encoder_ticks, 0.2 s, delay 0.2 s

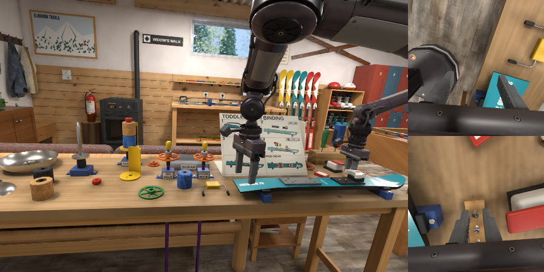R joints 94 56 -125 96 -58 -1 -121, 452 -323 34, 0 0 -100, 94 -34 -1, 20. L joints 109 61 -126 105 -69 4 -145, 449 325 124, 0 0 -100, 99 -13 0, 68. Torso joints 787. Base. Camera -4 725 385, 85 -46 -24, -46 -88 6
3115,2689,631,3144,1384,2036,670,20,3293,2742,609,3245,1265,2093,393,68,787,0,0,2048

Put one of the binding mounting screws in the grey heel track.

3115,2688,630,3144,1384,2037,670,0,3293,2742,609,3245,1265,2093,393,68,787,0,0,2048
